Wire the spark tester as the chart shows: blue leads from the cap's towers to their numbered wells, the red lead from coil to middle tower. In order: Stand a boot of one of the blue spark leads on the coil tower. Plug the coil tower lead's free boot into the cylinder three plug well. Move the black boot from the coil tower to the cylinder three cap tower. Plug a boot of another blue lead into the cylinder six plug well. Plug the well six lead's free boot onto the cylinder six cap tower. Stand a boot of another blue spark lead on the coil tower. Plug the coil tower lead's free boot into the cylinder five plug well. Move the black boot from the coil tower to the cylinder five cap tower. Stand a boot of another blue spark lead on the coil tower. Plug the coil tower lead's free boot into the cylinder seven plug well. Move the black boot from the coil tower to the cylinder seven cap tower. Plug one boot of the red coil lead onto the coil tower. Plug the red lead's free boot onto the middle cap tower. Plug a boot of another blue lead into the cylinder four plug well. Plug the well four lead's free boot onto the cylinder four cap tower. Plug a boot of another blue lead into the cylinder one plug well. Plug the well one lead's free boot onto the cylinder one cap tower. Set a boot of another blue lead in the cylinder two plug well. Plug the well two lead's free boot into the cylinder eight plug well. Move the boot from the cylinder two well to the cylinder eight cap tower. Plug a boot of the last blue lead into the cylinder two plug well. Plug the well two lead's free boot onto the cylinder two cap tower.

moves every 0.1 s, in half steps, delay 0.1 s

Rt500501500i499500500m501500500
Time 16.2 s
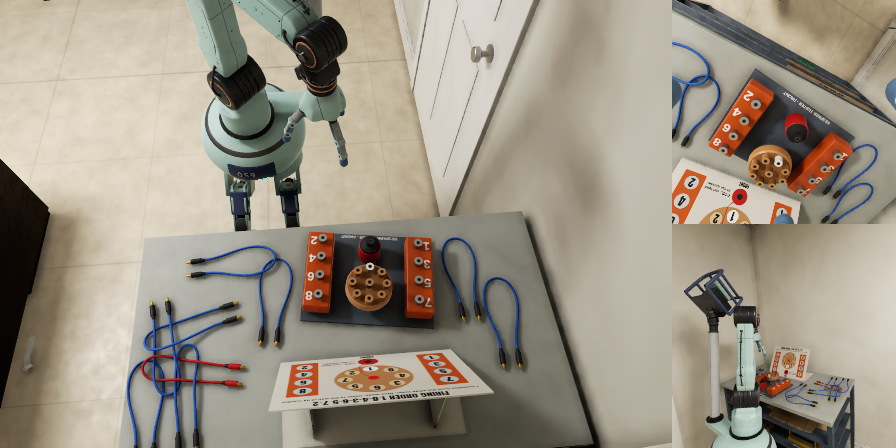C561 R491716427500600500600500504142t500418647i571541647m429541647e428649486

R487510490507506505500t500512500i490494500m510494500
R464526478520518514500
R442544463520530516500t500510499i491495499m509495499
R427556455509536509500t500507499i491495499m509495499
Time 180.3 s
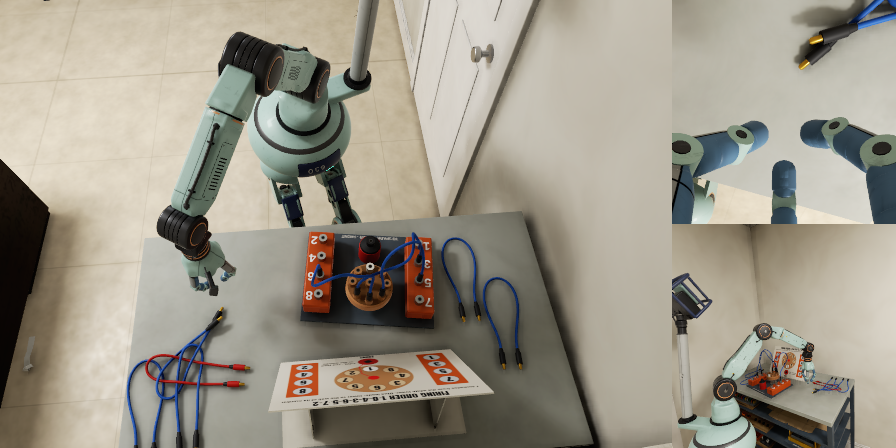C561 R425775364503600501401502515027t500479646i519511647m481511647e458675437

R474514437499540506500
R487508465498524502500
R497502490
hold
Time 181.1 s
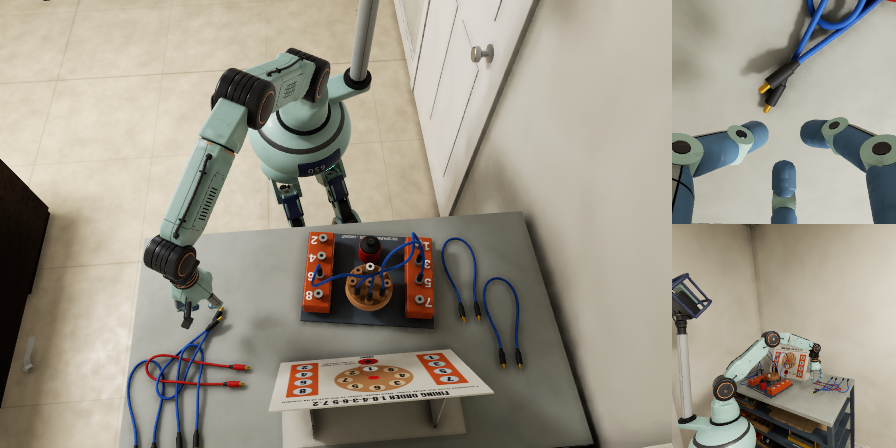C561 R420780352503600503411501546027t500479646i519511647m481511647e452688427

R493550473515550487500
R494552475515546487500
R498550480513536491500
R499546488509522495500
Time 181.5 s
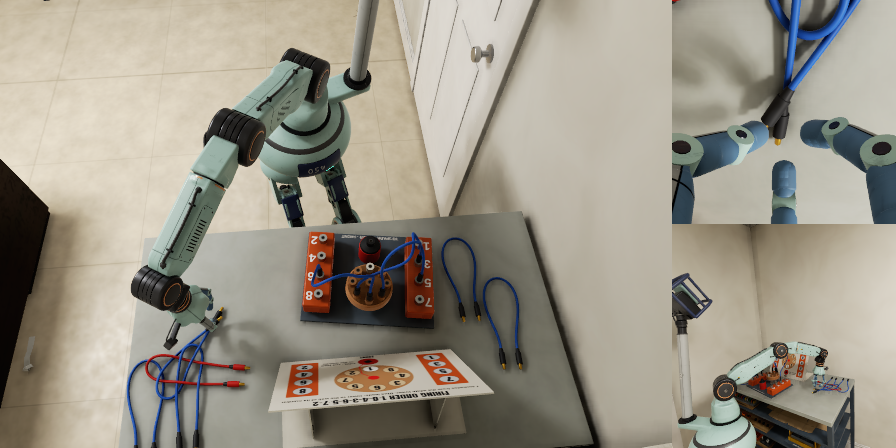C561 R419791347514598511433501574027t500479646i519511647m481511647e446707418

R498540496504510498500
R498528500
R500520500
hold
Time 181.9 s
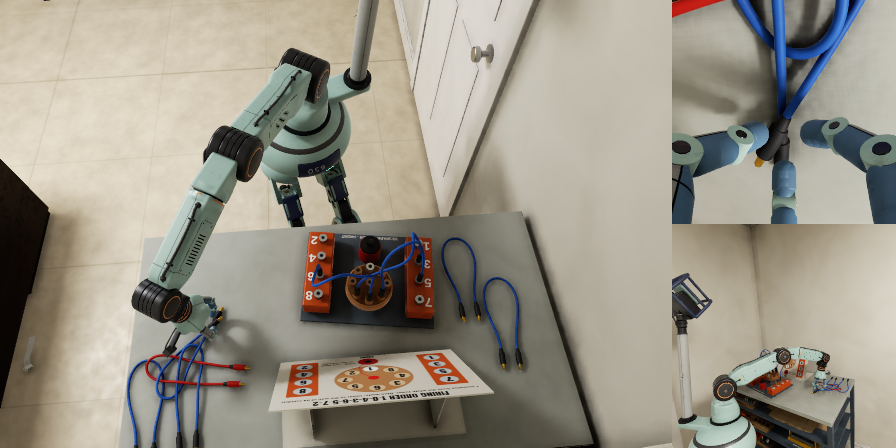C561 R419798346516598513438500579027t500479646i519511647m481511647e443718415

R500504500
hold
hold
R502506500
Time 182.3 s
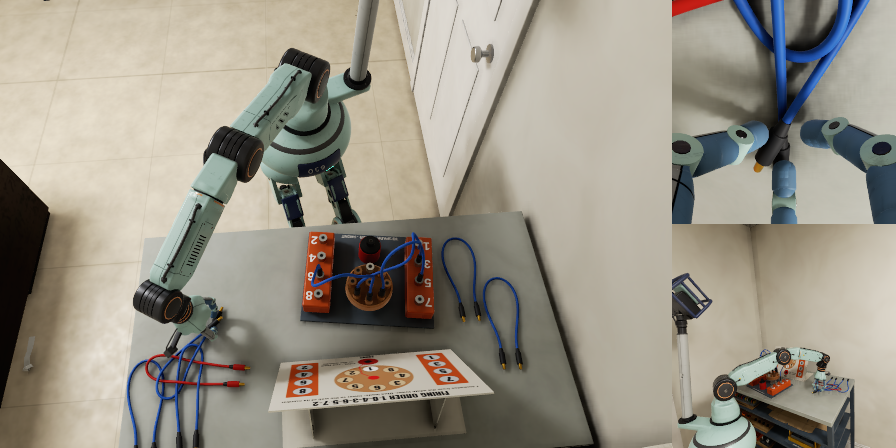C561 R419799346516598513438500579027t500479646i519511647m481511647e443718415

R504512500t500504501i495497500m505497500
R502510500t500499501
Rt500499500i495497500
Ri495497499m506496499
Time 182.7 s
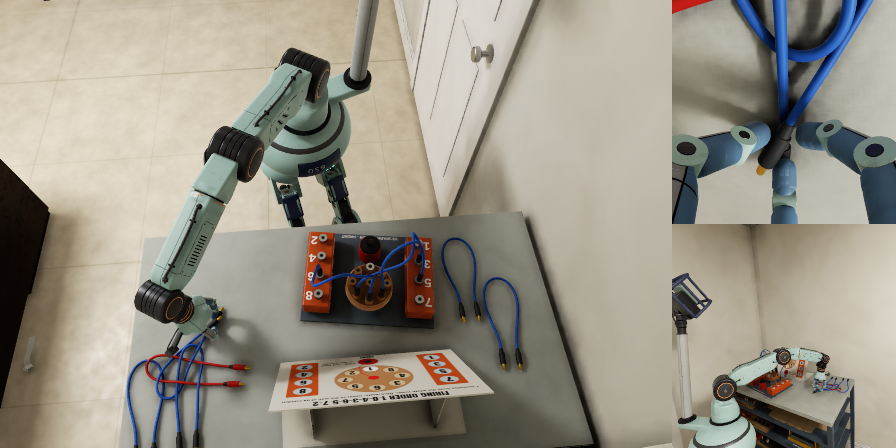C561 R419800346516598513438500578023t500480647i515509647m483510647e443718415

R500508498i495497499m506496499
Ri495497500
Rm507496499
Ri501500500
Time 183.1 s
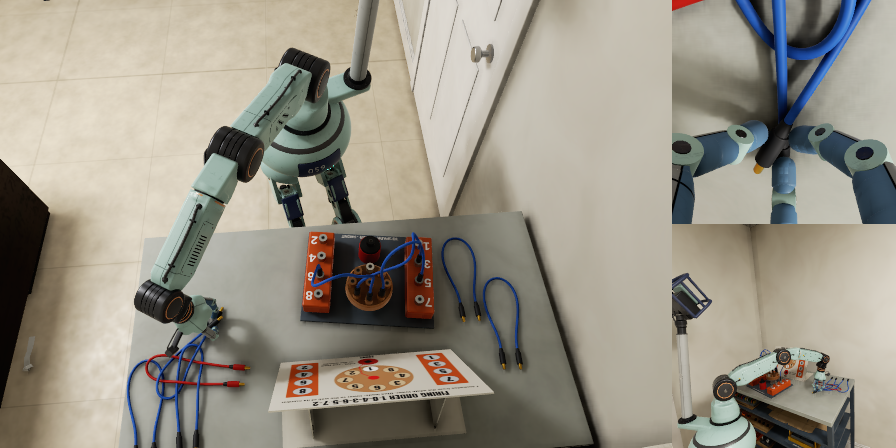C561 R419800346516598513438500578019t500479647i511506647m484509648e443718415

Rm507496499
Rm508495498
Rm508495498
Rm509495498
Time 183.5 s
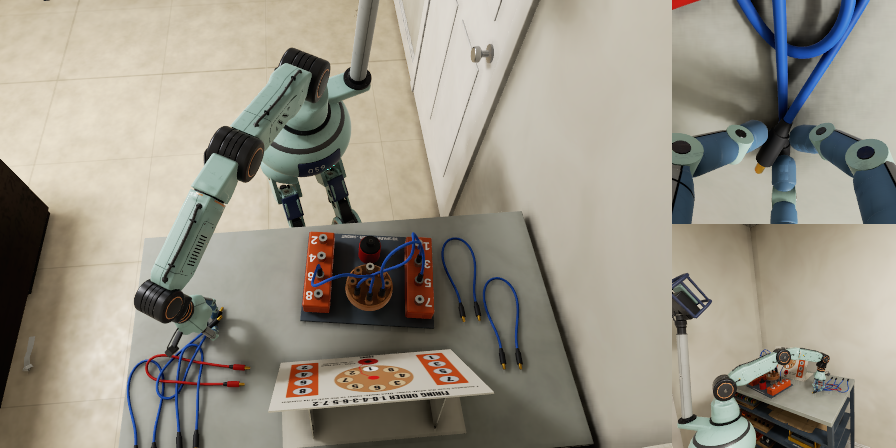C561 R419799347516598514438499578019t500478647i512507647m485509649e443718415

hold
Rm509495498
Rm510494498
Rm510494497
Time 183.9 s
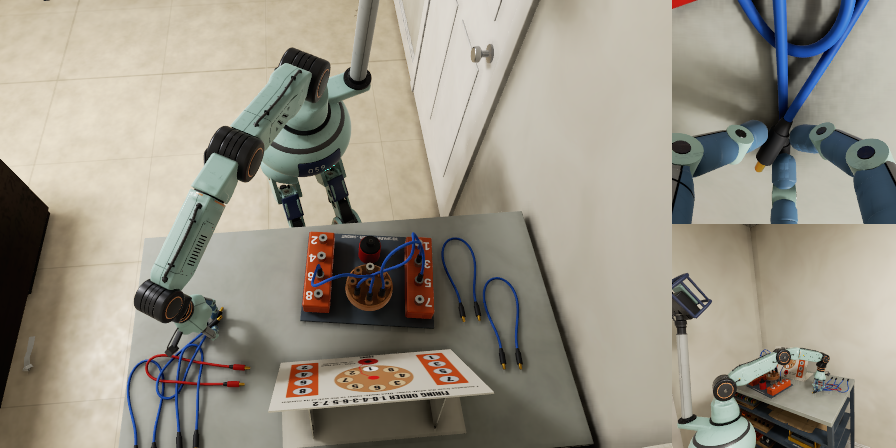C561 R419799347516598514438499578019t500478647i512507647m486508650e443718415

Ri498499499m508495496
Rt500516493i480489488m526485483
Rt500529483i466480470m540477463
Rt500533479i465479464m542475456
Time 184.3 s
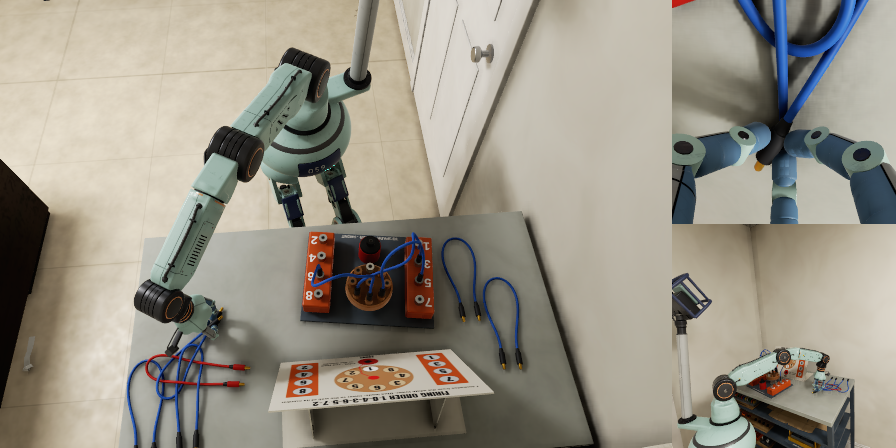C561 R419800346516598514438499578006t500482646i505504644m494504646e443718415

Rt500528483i471482471m533480467
R500496500t500523487i474483476m529482473
R500488500t500519490i478485481m525484478
R500478500t500515493i482488486m521486483
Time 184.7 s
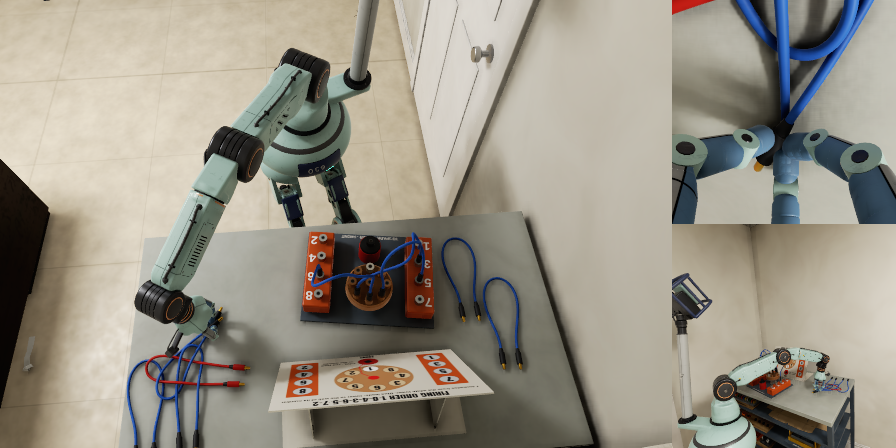C561 R419800346516598513438500578004t500484644i505505644m495504645e443718415

R500472500t500511495i487490490m516489488
R500480500t500507497i492493494m511492492
Rt500503499i497497498m506495496
Rt500502499i498498498m505496497
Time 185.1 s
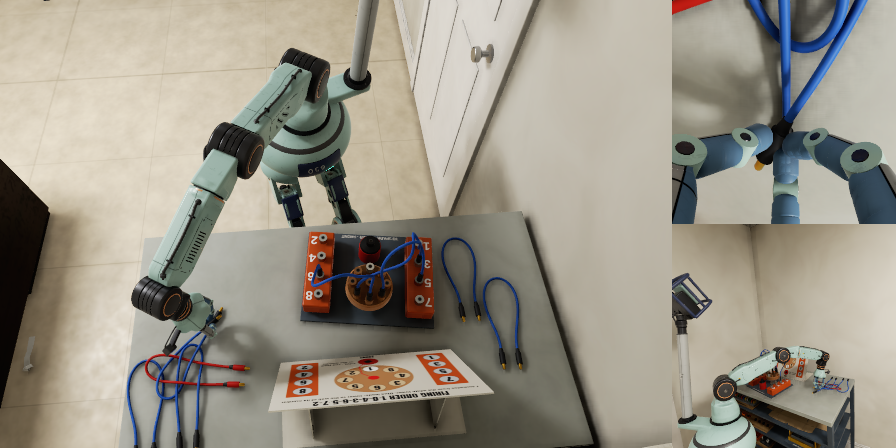C561 R419795346516598513438500578006t500482645i506504644m495504646e444716415

Rt500503499
Rt500504498i496497498m506495496
Rt500505498i495497498m507495496
R500498500t500506498i494496497m508494495
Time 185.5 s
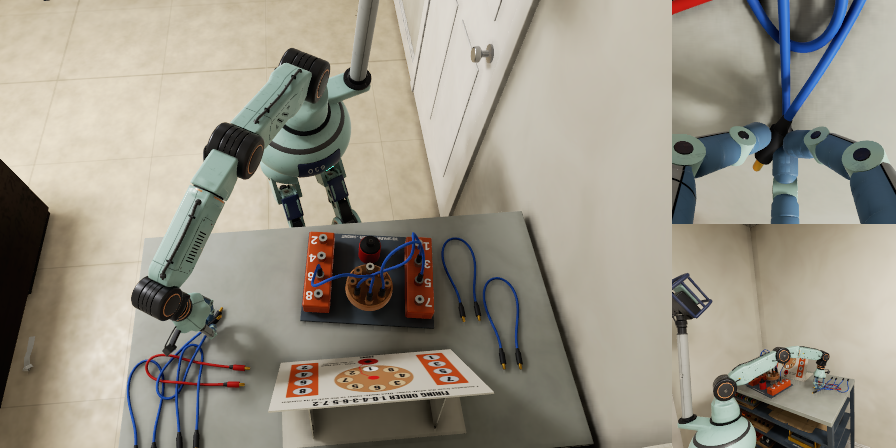C561 R419795346516598513438500578007t500481646i507504644m495504646e444716415

R498492500498504500500t500507497i493496496m509494494
R498484500496508500500t500508497i492495495m510493493
R498474500490516499500t500509496i491494494m511492492
R496466500486524497500t500510496i490494494m512492492
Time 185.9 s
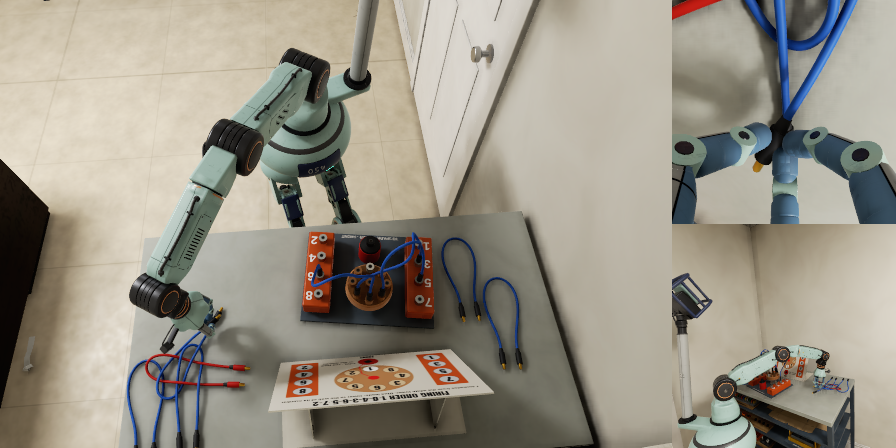C561 R419793346517598510442502581006t500481646i507504645m495504646e444714416

R494462499482534494500i489493493m513491491
R494458497477542494500t500511495i488493492m514491490
R492454499475548489500t500512494i487492491m515490489
R494454499473550485500t500513494i486492490m516490488
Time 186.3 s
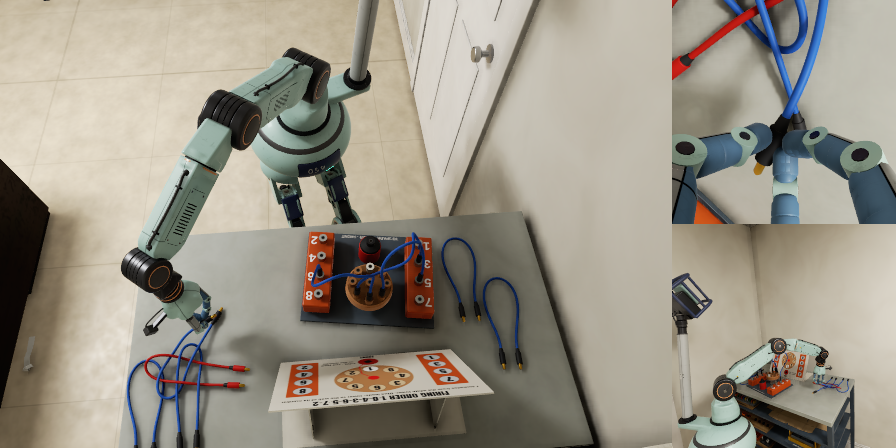C561 R418784345521597490466517593005t500482646i507504645m495504646e444699423

R492456499474550481500t500513494i485491490m517489488
R492454497476550478500t500514494i484491489m518488487
R492454497476550474500t500515493i483490488m518488486
R492454497475548469500t500516492i481490487m519487485
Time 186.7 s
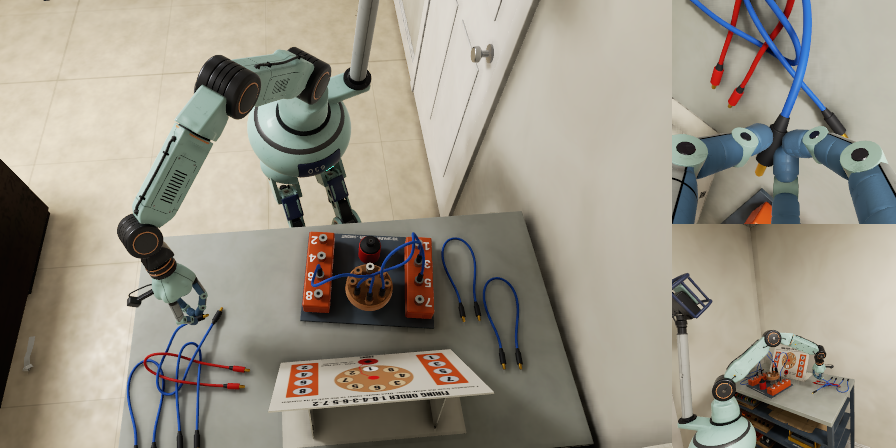C561 R417774344527589463507537593005t500482646i507504645m496504646e444685432

R490450497475544467500i480489486m520486484
R488444495477542466500t500517491i480488485m521486483
R487438493478540462500t500518491i479488484m522485482
R487434491478538458500t500519490i478487483m523485480
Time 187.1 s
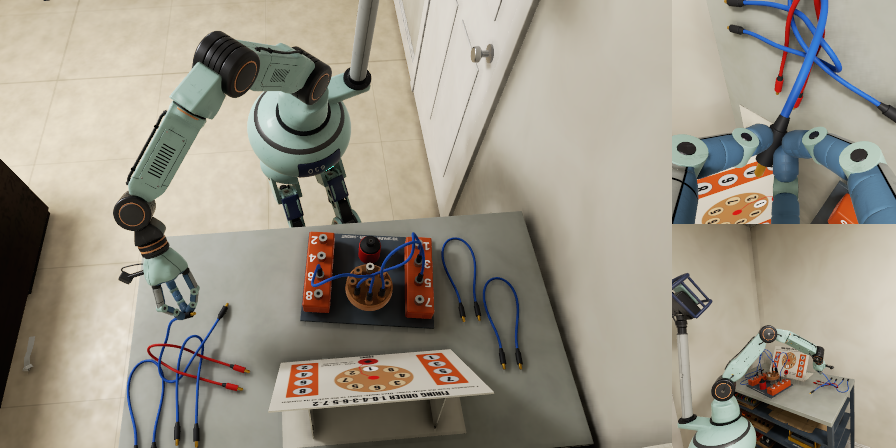C561 R415762342530573438547545576004t500483645i506504645m496504646e444677440

R485428490478536456500i477487481m524484479
R485424488478532456500t500520489i476486481m525484478
R483418488480528456500t500521488i476485479m526483477
R485418488482522458500i475485479m527483476
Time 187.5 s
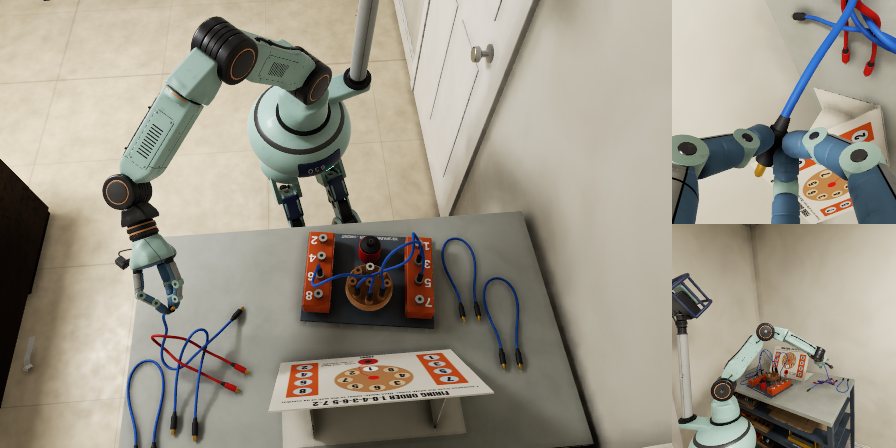C561 R411745339532550420578534553004t500484645i506504645m496504646e443673445

R485412488483518464500t500522488i474485478m527482475
R487408489487512473500t500522487i473484476m528482473
R489400491492508481500t500522487m529481473
R491398493495504489500t500523486i472483474m530481471
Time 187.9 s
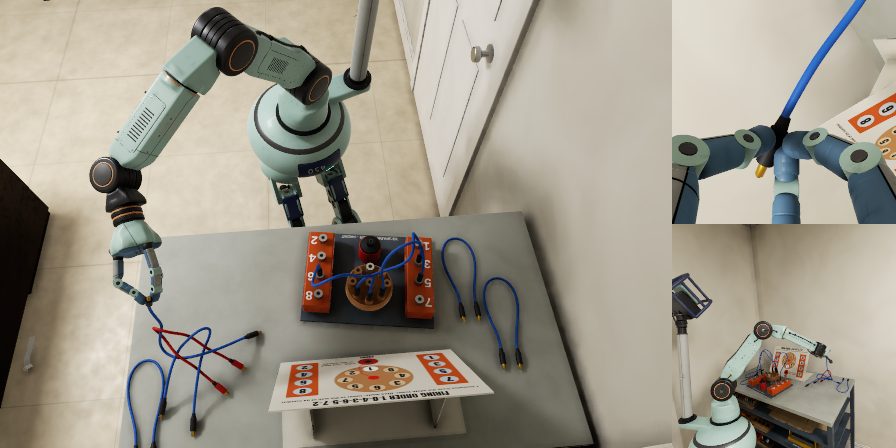C561 R408725336533533412590517540004t500484645i506504645m496505646e443671448

R491398493i471482473m530480470
R493402493t500524485i471482472m531480469
R492418495
R494438495t500519488i473489477m528480471
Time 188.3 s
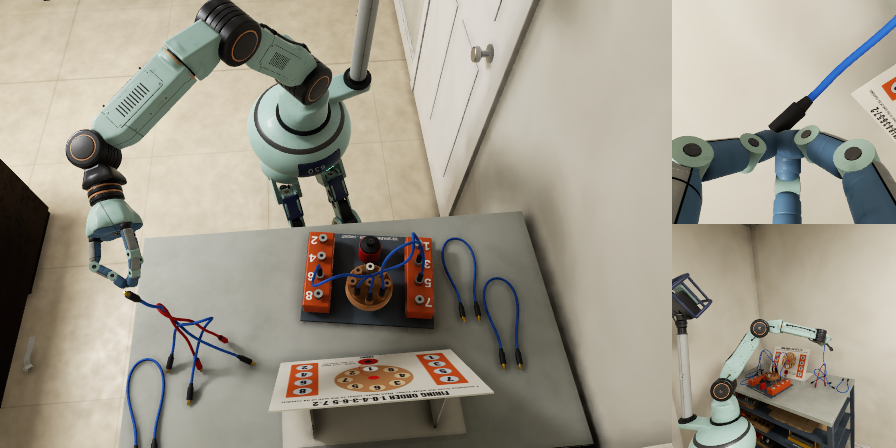C561 R407703335533531411591515539000t500489642i505497642m498504645e445668452

R496464496i472489476m529480470
Rt500496504i500506505m498498502
R500500500
Rt500499503i499505504
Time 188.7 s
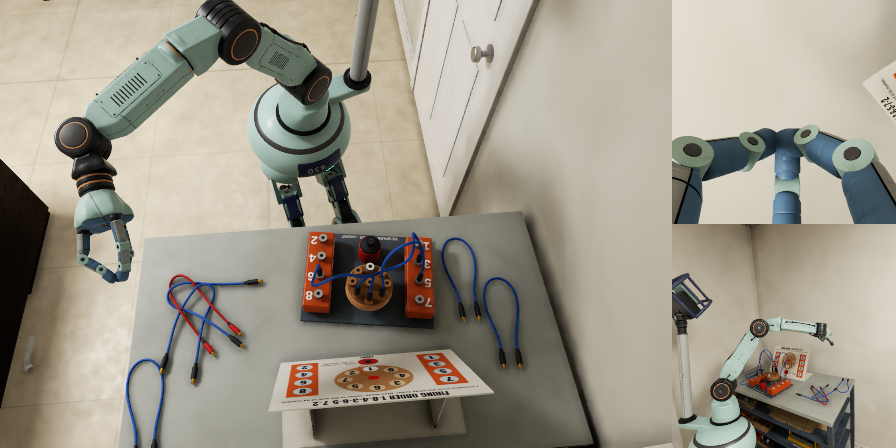C561 R406696335533531411591515539001t500487645i506498645m496505647e445667452

Rt500503501i497503501
Rt500505500
R507514507505498507500t500492500i512509499m488507498
R520540522512494521500i512509499
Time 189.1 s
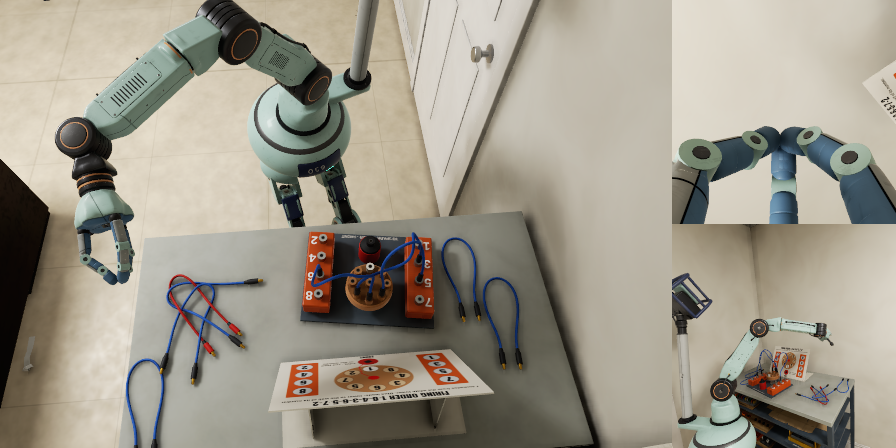C561 R406697335533532411591516539002t500489647i507502648m493504648e445667452

R533564535519488534500
R542582544526484543500
R547594549529478547500
R549598553531474549500
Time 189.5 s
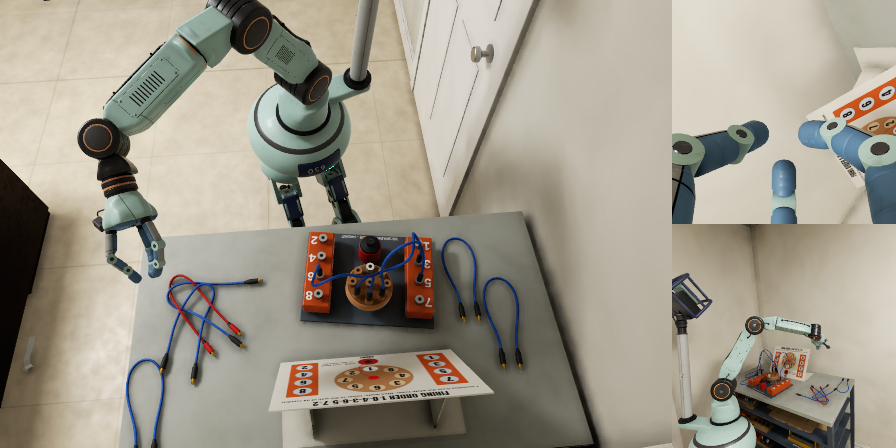C561 R414713343530553421580532551026t500479647i518510647m482510646e451663455

R547596551534472546500
R547596551534470544500
R549598551534468542500
R549598551536466538500
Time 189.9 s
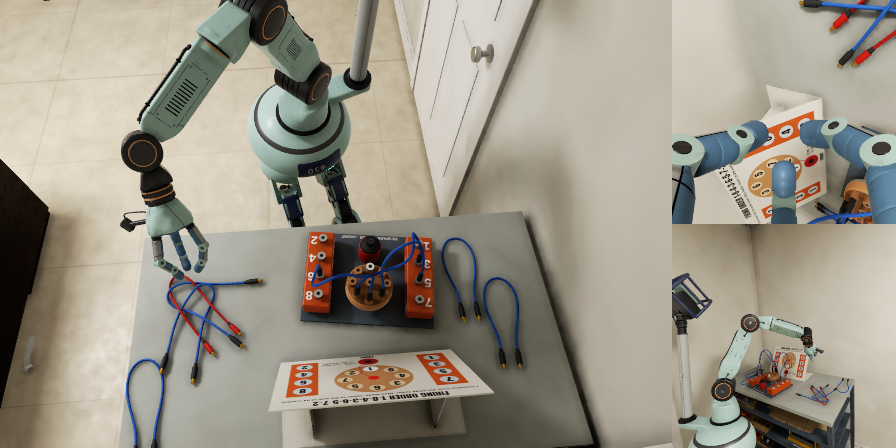C561 R424735355522579442553540575026t500479647i518510647m482510646e459660458

R549600551537464536500
R547600549537462532500
R547598549539460528500
R547598549540460526500
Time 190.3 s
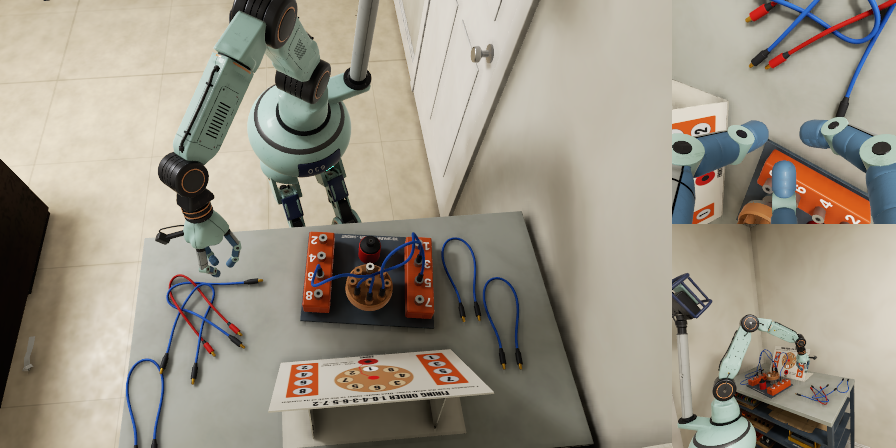C561 R434758367511595470520527594026t500479647i518510647m482510646e464660455

R546592547538462522500
R538578538533468515500
R525552527523478510500
R511524513
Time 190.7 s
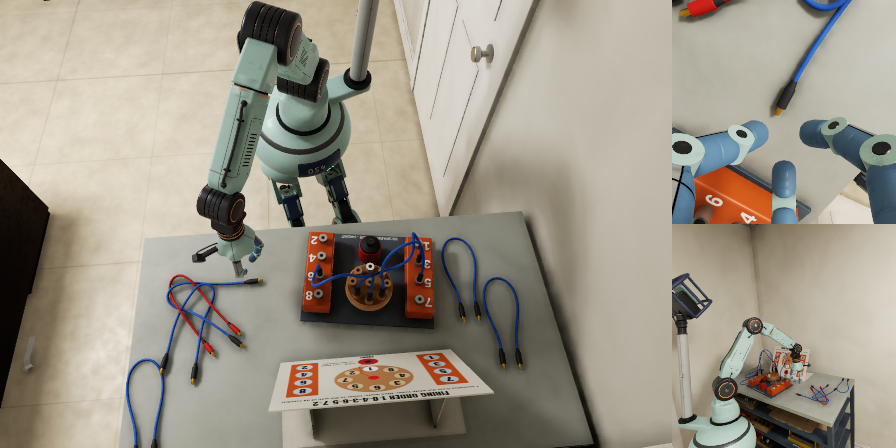C561 R443776377501600497492503600026t500479647i518510647m482510646e467665447

hold
R500498500500500500500
hold
hold
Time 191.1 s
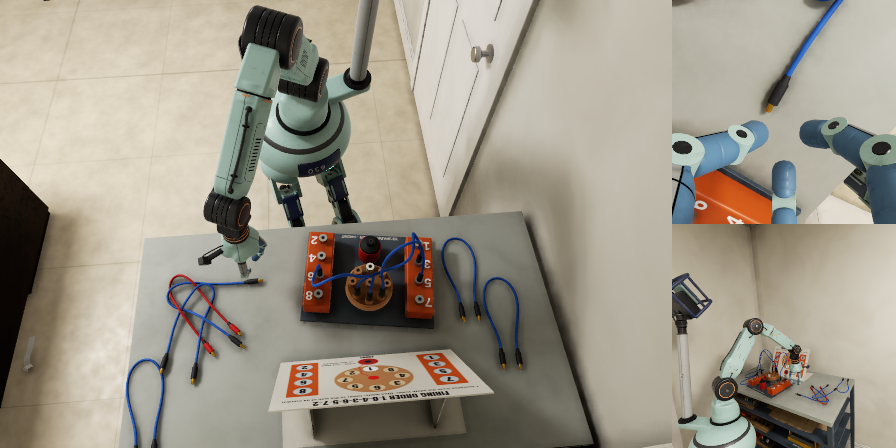C561 R444778378500600500490500599026t500479647i518510647m482510646e468666445

R494528497
R490556497500498500500
R488568495
R490564495500498500500
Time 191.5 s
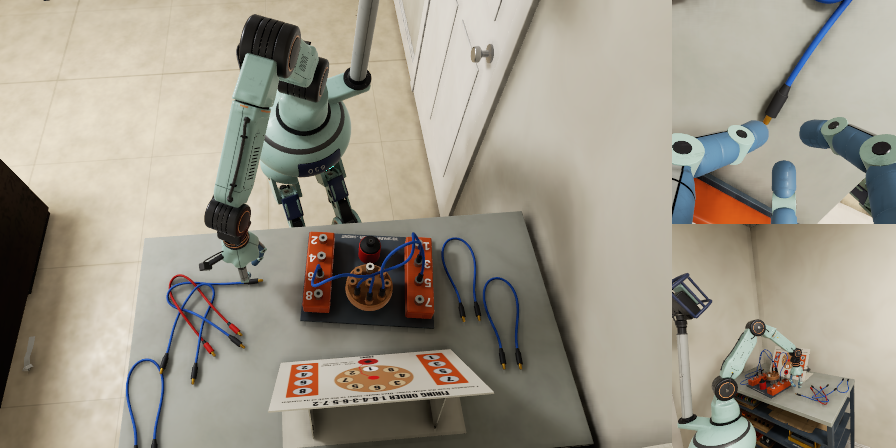C561 R442786378500600500489500599026t500479647i518510647m482510646e467669442

R494562497
R498560500
R500548500
R502532500
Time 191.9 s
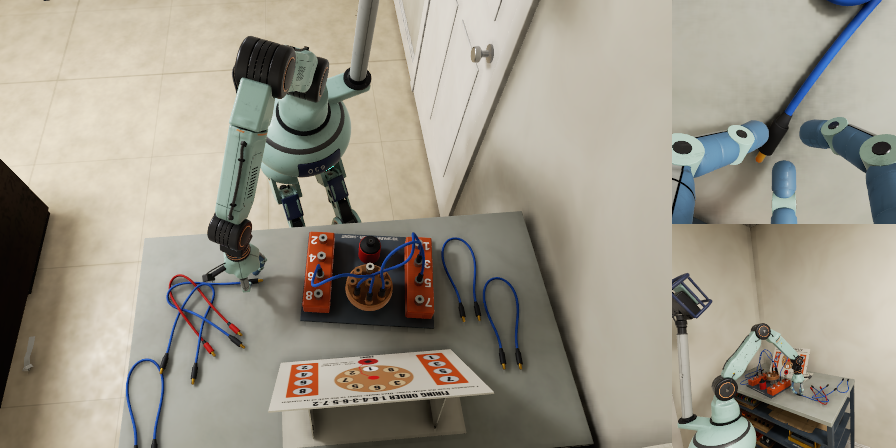C561 R441799377500600500488500599026t500479647i518510647m482510646e464675435

R502520502
R500514500
R500508500
Rt500499500
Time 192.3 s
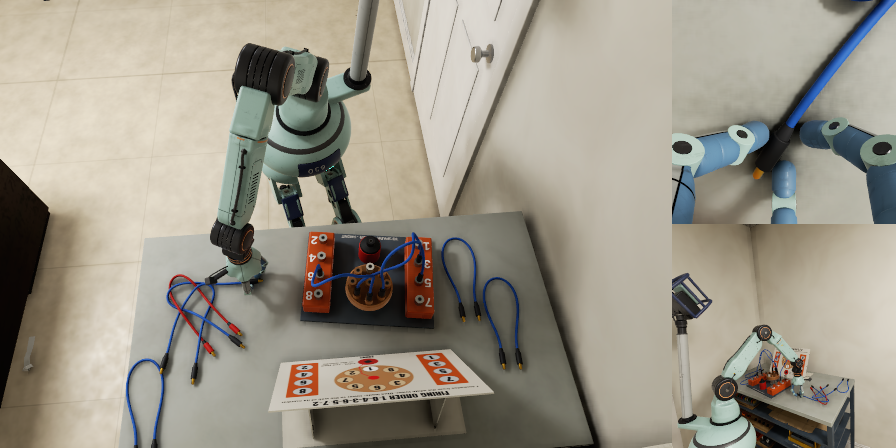C561 R441803377500600500488500599026t500479646i518511646m482511646e463677433

hold
hold
Rt500504500i496498500m503498500
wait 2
Rt500499500i496497500m503498500
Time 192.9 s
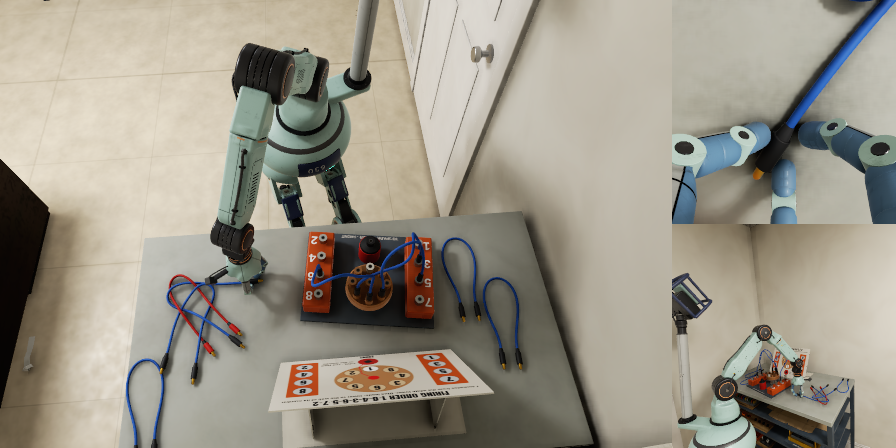C561 R441803377499600500488500599022t500481646i516510646m483510646e463677433

Rm499500500
Ri496498500
Ri496498500
Rm499501501
